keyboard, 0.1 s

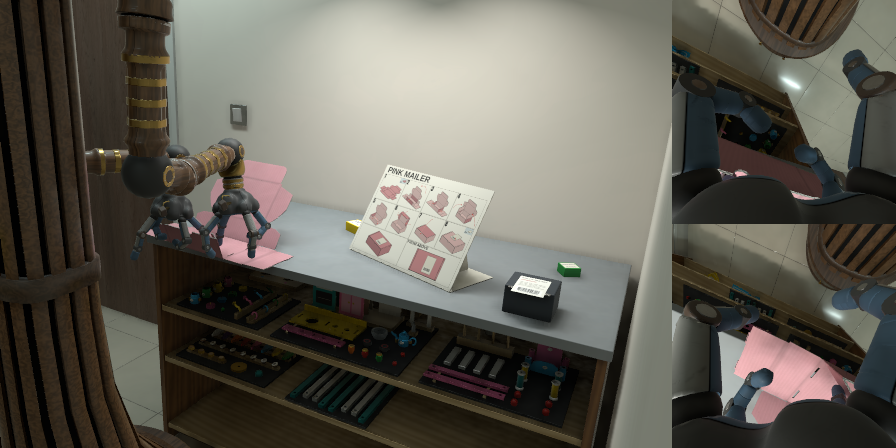R -253 573 1585, 13 98 -17, -60 21 78, 179, tips 0 -59 179, 89 0 166, 0 139 161, -34 0 132. L -481 610 1653, -10 99 -10, -69 -14 -71, 195, tips 0 109 179, 34 0 132, 0 -141 160, -34 0 132. Base. Camera 1447, 1 29 96, 100 -4 0

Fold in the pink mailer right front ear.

R> d1 x2 index 1 0 0 L> thumb 0 6 -3
